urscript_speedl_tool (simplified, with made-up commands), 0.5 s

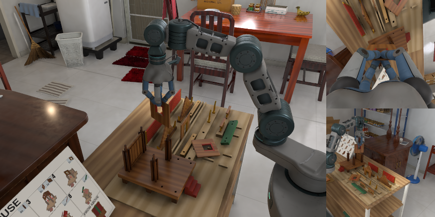R -26 538 834, 0 100 0, -6 0 -100, 7, tips 0 -13 157, 13 0 156, 0 13 157, -14 0 157. Base. Camera 870, -1 57 82, 100 2 0

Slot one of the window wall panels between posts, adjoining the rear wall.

speedl(in_tool([-0.113, 0.217, -0.006, -0.01, -0.01, -0.63]), a=5)
rq_move(255)
set_thumb([0.000, 0.000, 0.000])
set_index([0.000, 0.000, 0.000])
set_middle([0.000, 0.000, 0.000])
set_ring([0.000, 0.000, 0.000])
set_base([0.000, 0.000, 0.000])
